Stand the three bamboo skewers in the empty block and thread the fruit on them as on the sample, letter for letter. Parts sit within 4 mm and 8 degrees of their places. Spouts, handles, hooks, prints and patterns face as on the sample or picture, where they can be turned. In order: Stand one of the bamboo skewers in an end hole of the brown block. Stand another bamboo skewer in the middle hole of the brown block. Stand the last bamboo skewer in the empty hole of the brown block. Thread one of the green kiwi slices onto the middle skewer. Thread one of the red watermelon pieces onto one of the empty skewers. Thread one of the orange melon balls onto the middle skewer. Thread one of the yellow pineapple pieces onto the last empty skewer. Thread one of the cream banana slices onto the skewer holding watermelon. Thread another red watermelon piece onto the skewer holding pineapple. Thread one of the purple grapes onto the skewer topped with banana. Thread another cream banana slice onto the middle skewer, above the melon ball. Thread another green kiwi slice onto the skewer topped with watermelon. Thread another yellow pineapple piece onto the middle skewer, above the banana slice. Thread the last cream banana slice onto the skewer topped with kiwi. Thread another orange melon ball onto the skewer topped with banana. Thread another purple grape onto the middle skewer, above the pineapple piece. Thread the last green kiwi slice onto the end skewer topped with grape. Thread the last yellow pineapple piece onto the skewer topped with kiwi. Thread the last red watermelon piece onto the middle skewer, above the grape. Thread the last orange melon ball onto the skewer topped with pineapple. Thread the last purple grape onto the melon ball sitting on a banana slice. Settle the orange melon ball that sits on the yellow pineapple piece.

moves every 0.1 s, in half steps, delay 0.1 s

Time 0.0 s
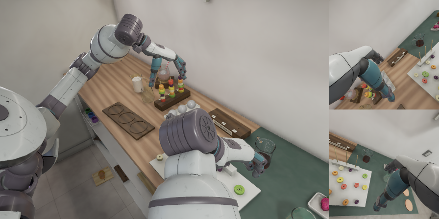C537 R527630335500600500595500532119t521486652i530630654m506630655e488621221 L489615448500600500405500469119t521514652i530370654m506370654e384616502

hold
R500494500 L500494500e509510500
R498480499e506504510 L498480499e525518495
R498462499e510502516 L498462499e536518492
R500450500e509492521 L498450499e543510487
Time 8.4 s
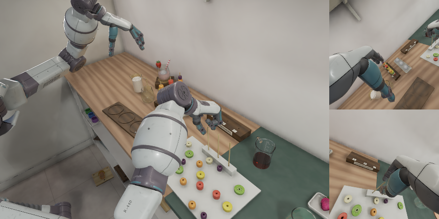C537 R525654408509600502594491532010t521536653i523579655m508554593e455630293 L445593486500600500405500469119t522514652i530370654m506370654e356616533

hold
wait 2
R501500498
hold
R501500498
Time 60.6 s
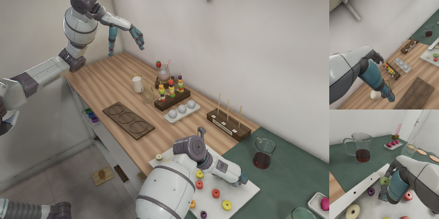C537 R539690374515596525586500449014t525534633i526582635m509556579e444651277 L444593486500600500405500469119t522514652i530370654m506370654e356616533

Rt500498500i500501500
Ri500501500
Rt500496501i500503500
R500498500t500492502i499507500m500499504
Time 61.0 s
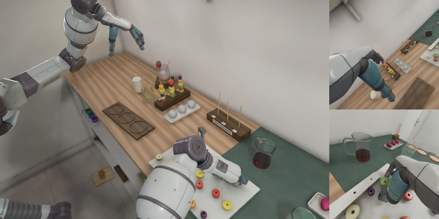C537 R539690374515596525586500449017t525532633i526584635m509556579e444651277 L445593486500600500405500469119t522514652i530370654m506370654e356616533

Rt499495500i499506500m500500507
Ri499503500m500500507
Rm500500508
R500492500m500499506
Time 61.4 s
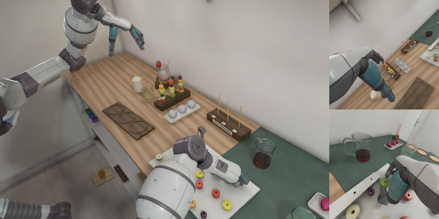C537 R539690374515596525586500449026t524526633i525590635m509555585e444651277 L445593486500600500405500469119t522514652i530370654m506370654e356616533

R498480499m500499505
R494464495m500500503
R484452487m500500502
R477452483
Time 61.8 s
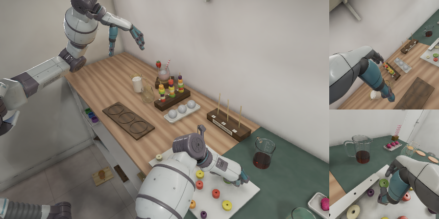C537 R538686373515596525586500449025t524526633i525590635m509554592e444649277 L445593486500600500405500469119t522514652i530370654m506370654e356616533

R478468482
R483486489
hold
R498500499
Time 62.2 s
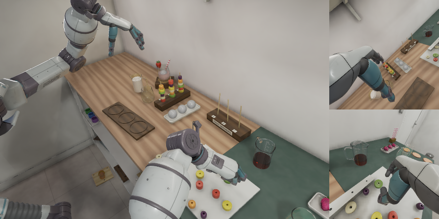C537 R534679370515596525586500449025t524526633i525590635m509554593e443647273 L444592486500600500405500469119t522514652i530370654m506370654e356616533

hold
hold
R509510505
R517522511
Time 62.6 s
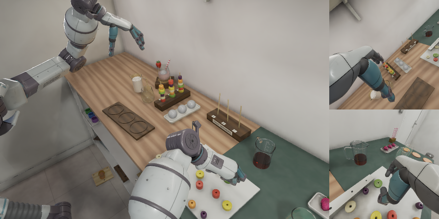C537 R534679370515596525586500449025t524526633i525590635m509554593e443647272 L445593486500600500405500469119t521514652i530370654m506370654e356616533

R523534517
R523538517
R514538512
R507534504
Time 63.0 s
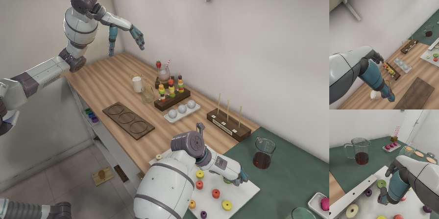C537 R538685373514596525586500449025t524526633i525590635m509554593e444649276 L445593486500600500405500469119t521514652i530370654m506370654e356616533

R502528501
R500522500
R500514500
R500506500
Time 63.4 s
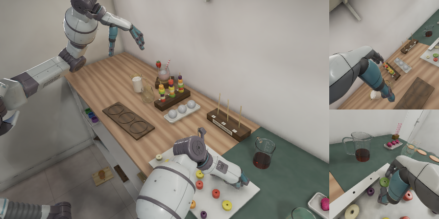C537 R539691373515596525586500449025t524526633i525590635m509554593e444651277 L445593486500600500405500469119t522514652i530370654m506370654e356616533

hold
Ri500501500
Rt500502500i500499500
R499504502t500505500i500495500
R500502504
hold
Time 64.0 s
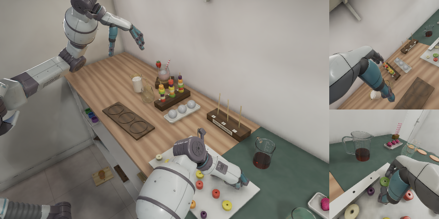C537 R539691373515596525586500449021t524529633i525587635m509554593e444651277 L444593486500600500405500469119t522514652i530370654m506370654e356616533

Rt500502501i500496501
Ri500496501
Ri500499500
R500504500t501502499i501497498m500500499
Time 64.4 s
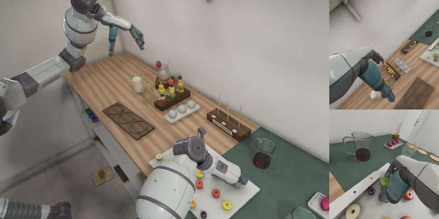C537 R539691374515596525586500449017t524531634i525583636m509554593e444651277 L444593486500600500405500469119t521514652i530370654m506370654e356616533

R500502500t501507497i501493496m500499496
R500494500t501510496i502489495
R500484500t500508497i501491497m500500496
R500474500t500506499i501493499m500500496
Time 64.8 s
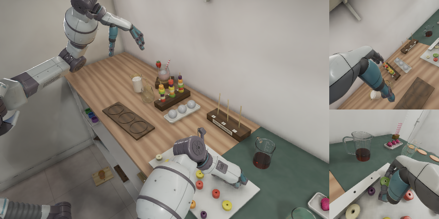C537 R539690374515596525586500449014t524533632i526582634m509554589e444651277 L445593486500600500405500469119t521514652i530370654m506370654e356616533

R500472500t500504499i501495499m500500496
R500480500m500500496
Ri501494498m500500496
Rm500500496
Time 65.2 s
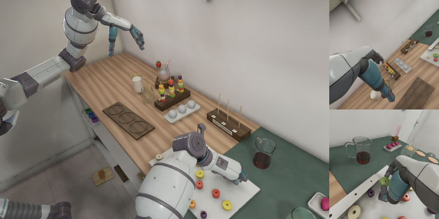C537 R539686374515596525586500449015t524533633i526582635m509554584e444649277 L445593486500600500405500469119t521514652i530370654m506370654e356616533

hold
R501496503m500501497
R503480511
R506460523
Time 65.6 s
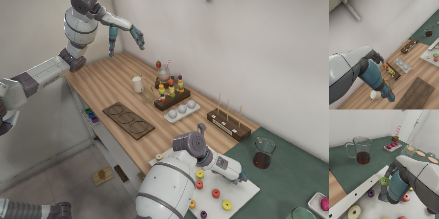C537 R539686374515596525586500449015t524533633i526582635m509554580e445649278 L445593486500600500405500469119t521514652i530370654m506370654e356616533

R509434539m500501499
R510414550
R512404558
R512406563
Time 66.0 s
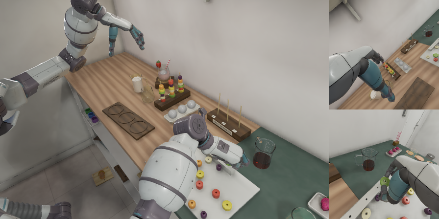C537 R541671382515596525586500449015t524533633i526582635m509556579e449644284 L445593486500600500405500469119t522514652i530370654m506370654e356616533

R516412572498502499500
R518422582e530462590
R519438593e528452594
R521454602e525440594
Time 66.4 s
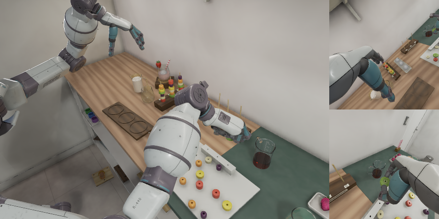C537 R544654398515596524586500448015t524533633i526582635m509556579e455636300 L445593486500600500405500469119t522514652i530370654m506370654e356616533

R523468607e519450602
R524482610501502498500t500506497i501492497
R525494612t500507497i501491497
R525500612t501508497i502490497
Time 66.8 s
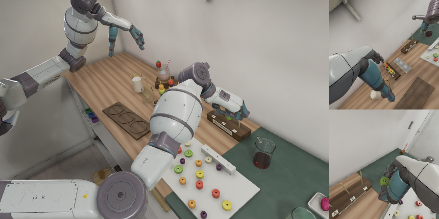C537 R549649419515596524585500448015t524533633i526582635m509556579e459626321 L445593486500600500405500469119t522514652i530370654m506370654e356616533

R523502611t501509497i502489496
R521502606t501511496i502488495e486458612
R517500584e486452587
R514498555e489456560
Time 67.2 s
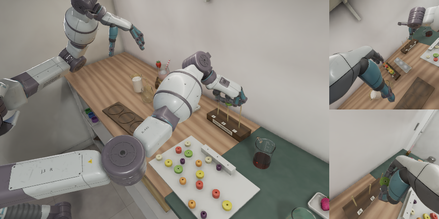C537 R554649442515596524585500447015t524533633i526581635m509556579e458619346 L445593486500600500405500469119t522514652i530370654m506370654e356616533

R508500524501502498500e492478528
R503502506e498490508
Rt501509496i502490496e501498498
Rt501505498i501493498m500500499
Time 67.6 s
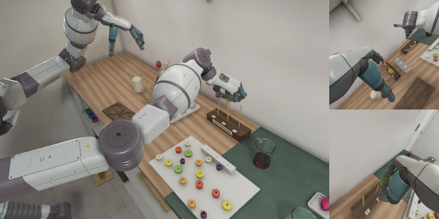C537 R555649447516596524585499447015t524533633i526582635m509556579e456613355 L445593486500600500405500469119t522514652i530370654m506370654e356616533

R498500504502500501500t501503498i501495498
R500504513506500505500
R500508525509500509500t500504498
R500510525
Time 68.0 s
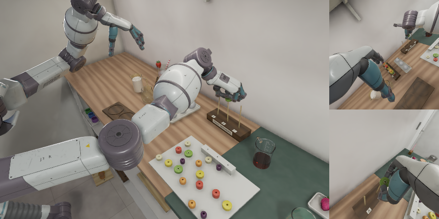C537 R555649448513595526585503447015t525533633i526581635m509556578e456613355 L445593486500600500405500469119t521514652i530370654m506370654e356616533

R500510518
R500510509
R501510503
R501512498502500501500
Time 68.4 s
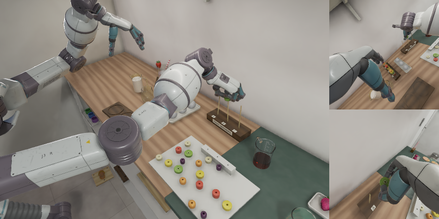C537 R555651452512595528585505447015t525533633i526581635m509556578e454613360 L445593486500600500405500469119t521514652i530370654m506370654e356616533

R501514498
R501516498t500505497i501494498
R502518501t500506497i501493498
Rt500508496i501492498
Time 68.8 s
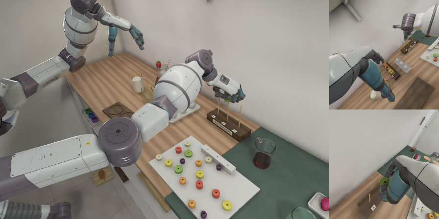C537 R555652451511595529585506447014t525533633i526581634m509556578e455614359 L444592486500600500405500469119t521514652i530370654m506370654e356616533

Rt500509496i501491498
Rt500510495
Rt500511495i502490497
hold
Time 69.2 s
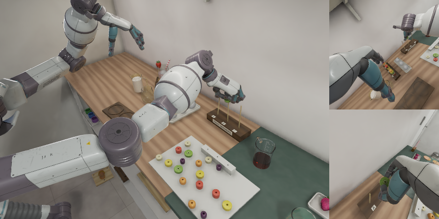C537 R555653452511595529585506447014t525533633i526581634m509556578e455614360 L444593486500600500405500469119t522514652i530370654m506370654e356616533

R500512500
R500514500
hold
R503514499
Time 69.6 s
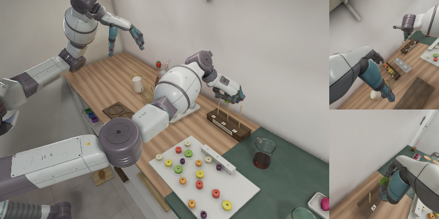C537 R555654452512595529585506447014t525534633i527580634m509556578e455615359 L444592486500600500405500469119t521514652i530370654m506370654e356616533

hold
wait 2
R500514500
hold
hold
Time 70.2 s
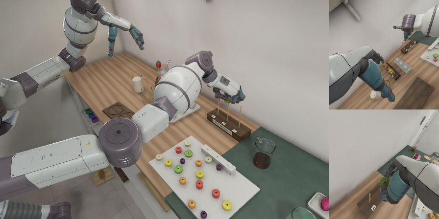C537 R555654452512595529585506447014t525534633i527580634m509556578e455615359 L444592486500600500405500469119t521514652i530370654m506370654e356616533

R502516501
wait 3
R502510501t500506498i501495499
R501504503t499500500i500499500
R501500503t500499500i500501500
R499496502
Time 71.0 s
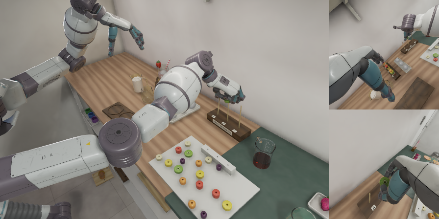C537 R555654452511595529584506447014t525533634i527581634m509556578e455615359 L444592486500600500405500469119t522514652i530370654m506370654e356616533

Rt500499500i500501500
Rt500498500i500501500
Rt500495500i499505500m500500501
R500496500t500493499i498509500m500499507
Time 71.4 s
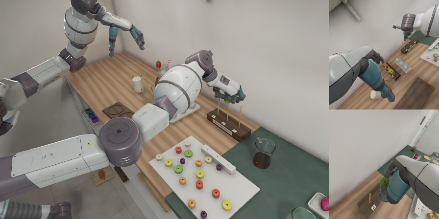C537 R555653452511595529584506447017t525532634i527582634m509556578e455614360 L445593486500600500405500469119t521514652i530370654m506370654e356616533

R500484500t499495500i498508501m500498509
R500472500i499504501m500498509
R500464500m500500507
R500468500m500501506
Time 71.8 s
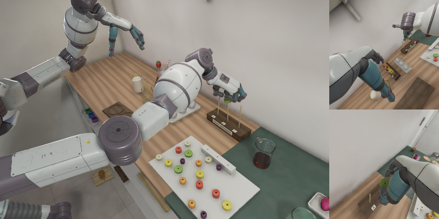C537 R555650452511595529584506447026t524526633i525591635m509554587e455612360 L445593486500600500405500469119t521514652i530370654m506370654e356616533

R500480500
hold
hold
hold
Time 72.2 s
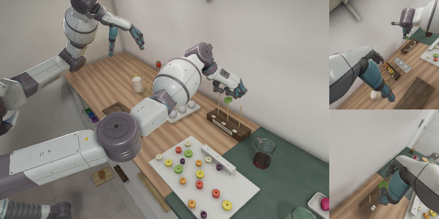C537 R555646452511595529584506447027t524526633i525591635m509554592e454610360 L445593486500600500405500469119t522514652i530370654m506370654e356616533

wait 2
Rt501498504i499504506
Rt500488515i497516516
Rt502475519i497530518
Rt498466514i498529511
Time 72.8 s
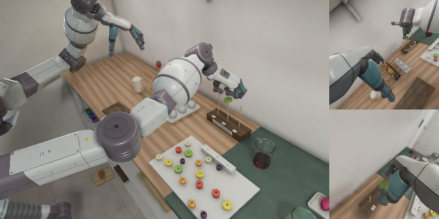C537 R555646452511595529584506447039t525519643i522602647m509555592e454610360 L445593486500600500405500469119t522514652i530370654m506370654e356616533

Rt498474505i500521502
Rt497486500
Rt498494498i500504499
hold
